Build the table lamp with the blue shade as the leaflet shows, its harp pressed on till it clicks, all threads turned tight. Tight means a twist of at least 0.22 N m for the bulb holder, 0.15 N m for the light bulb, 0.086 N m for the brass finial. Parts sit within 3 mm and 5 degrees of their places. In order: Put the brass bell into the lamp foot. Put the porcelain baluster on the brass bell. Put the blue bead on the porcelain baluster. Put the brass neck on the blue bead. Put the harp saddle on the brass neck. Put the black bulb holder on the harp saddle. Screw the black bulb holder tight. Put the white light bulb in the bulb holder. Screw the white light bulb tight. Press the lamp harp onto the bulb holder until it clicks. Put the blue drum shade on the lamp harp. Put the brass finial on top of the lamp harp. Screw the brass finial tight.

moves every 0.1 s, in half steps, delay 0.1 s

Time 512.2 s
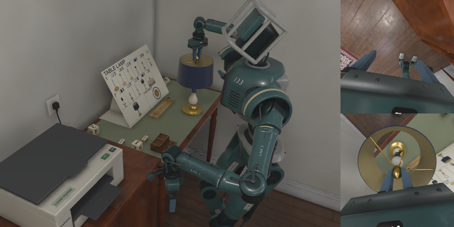C532 R544701722500600500414500449022e616659708 L506750496500600500487500599110e571696458

R500500500500616500500
R500500500500616500500e503490498
R500500500502616499500
R500500500502616499500
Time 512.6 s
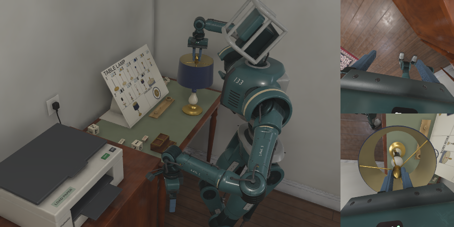C532 R544701722500600499404500528022e616657707 L506750496500600500487500599110e571696458

R500500500500616500500e503490498
R500500500501616502500
R500500500500616500500
R500500500500618500500e500486497
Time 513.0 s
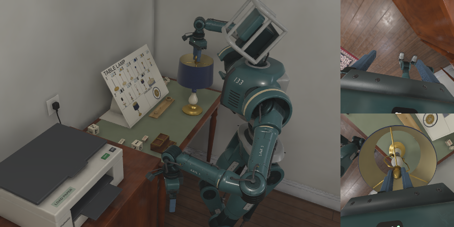C532 R544701722500600500467500594022e616654707 L506750496500600500487500599110e571696458

R500500500500618500500
R500500500501616502500
R500500500501616502500e502488496
R500500500502616499500
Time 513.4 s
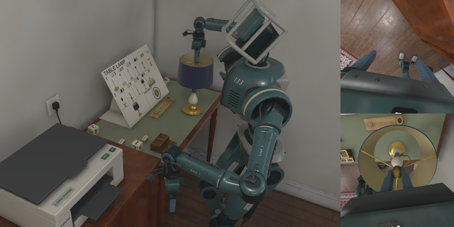C532 R544701722500600500539500592022e617651706 L506750496500600500487500599110e571696458

R500500500500616500500
R500500500500616500500
R500500500500616500500e499482496
R500500500500618500500
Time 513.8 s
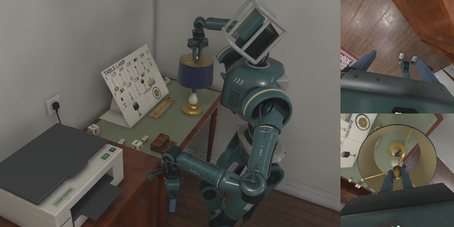C532 R544701722500600500597500523022e616647705 L506750496500600500487500599110e571696458

R500500500500618500500
R500500500502616499500e499482496
R500500500502616499500
R500500500501616502500
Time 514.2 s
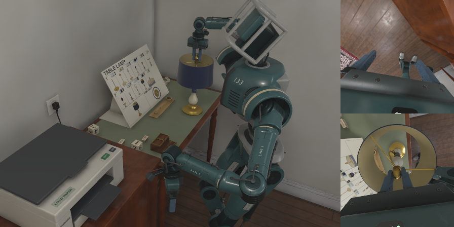C532 R544701722500600500587500451022e616643704 L506750496500600500487500599110e571696458

R500500500501610502500
R500500500500570500500
R500500500500528500500
hold
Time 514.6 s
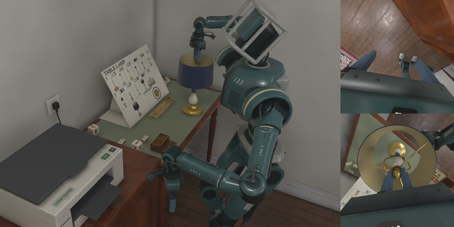C532 R544701722500600500534500406022e616639703 L506750496500600500487500599110e571696458

hold
R500500500500498500510
R500500500500498500509
hold
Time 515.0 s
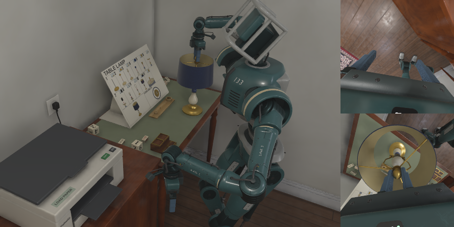C532 R544701722500600500532500405024e616639703 L506750496500600500487500599110e571696458

hold
R500500500500492500500
R500500500500454500500
R500500500500412500500
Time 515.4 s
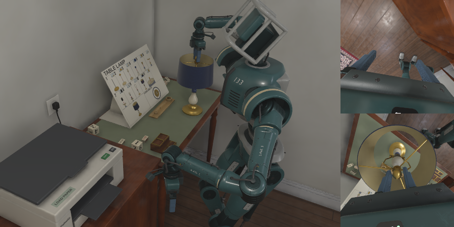C532 R544701722500600500534500406031e616639703 L506750496500600500487500599110e571696458

R500500500500388500500e506528508
R500500500500384500500
R500500500502384499500
R500500500500384497500e500524507
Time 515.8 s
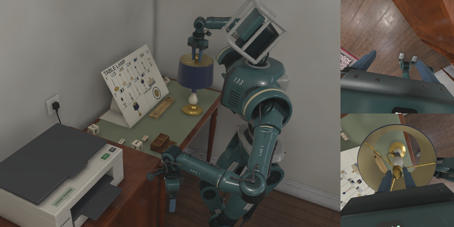C532 R544701722499600500587500452031e617643704 L506750496500600500487500599110e571696458

R500500500499382498500
R500500500499384498500
R500500500500384500500
R500500500500384500500e499522506
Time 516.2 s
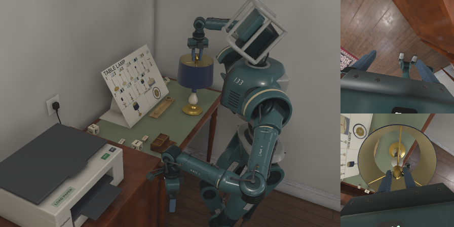C532 R544701722500600500594500533031e617648705 L506750496500600500487500599110e571696458

R500500500500382500500
R500500500499382498500
R500500500499384498500
R500500500500384500500e498518504
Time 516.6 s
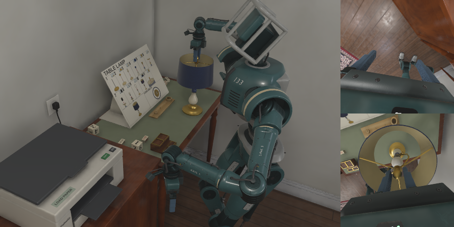C532 R544701722500600500538500593031e617651706 L506750496500600500487500599110e571696458

R500500500500384500500
R500500500500384500500
R500500500500384500500e500514503
R500500500500384500500
